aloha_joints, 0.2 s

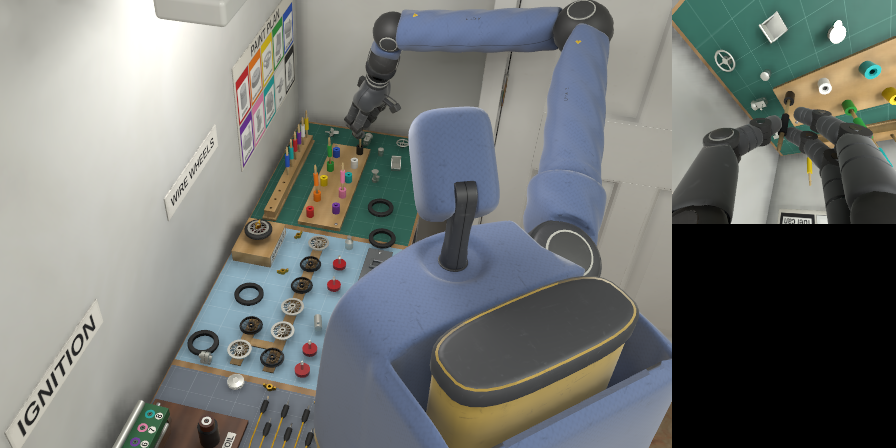R joints 118 44 -124 95 -62 3 32, 916 -361 101, 34 -1 -94, -29 95 -12, 9, tips 0 -14 176, 15 22 178, -15 12 179. Torso joints 559. Base. Camera -551 519 1249, 66 -36 -66, -47 -88 1
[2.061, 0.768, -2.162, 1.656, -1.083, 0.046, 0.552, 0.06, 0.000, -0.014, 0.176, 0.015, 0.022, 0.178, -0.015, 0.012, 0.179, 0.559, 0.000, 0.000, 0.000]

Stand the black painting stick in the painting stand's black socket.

[2.047, 0.771, -2.162, 1.658, -1.074, 0.034, 0.552, 0.00, 0.000, -0.011, 0.176, 0.015, 0.022, 0.178, -0.015, 0.008, 0.178, 0.559, 0.000, 0.000, 0.000]
